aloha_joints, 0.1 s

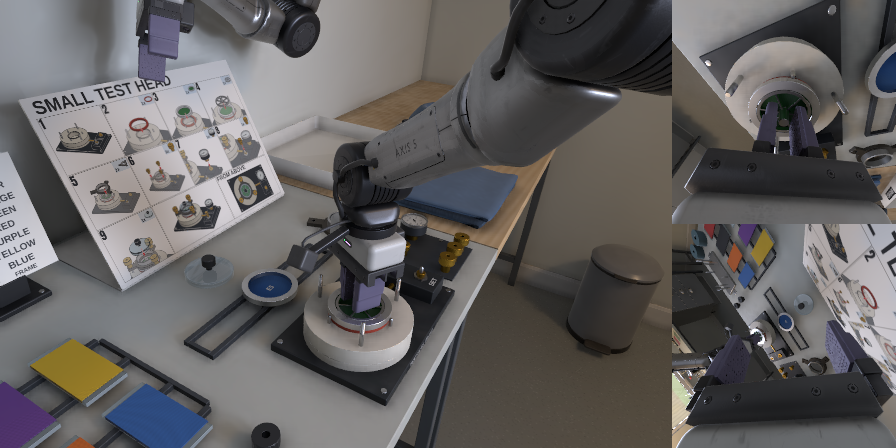R joints 18 10 -43 114 41 -90 35, 375 42 315, 3 54 -84, 37 -79 -50, 94. L joints -9 58 -69 114 10 -56 97, 93 297 78, 0 0 -100, 40 -92 0, 19. Torso joints 671. Base. Camera 204 797 464, -13 -87 -49, -99 11 6
[-0.166, 1.017, -1.202, 1.987, 0.182, -0.976, 1.690, 0.20, 0.308, 0.179, -0.758, 1.986, 0.709, -1.579, 0.614, 1.00, 0.671, 0.000, 0.000, 0.000]

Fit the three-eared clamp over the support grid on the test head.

[-0.170, 1.026, -1.197, 2.008, 0.182, -0.988, 1.700, 0.20, 0.308, 0.178, -0.758, 1.985, 0.708, -1.578, 0.614, 1.00, 0.671, 0.000, 0.000, 0.000]
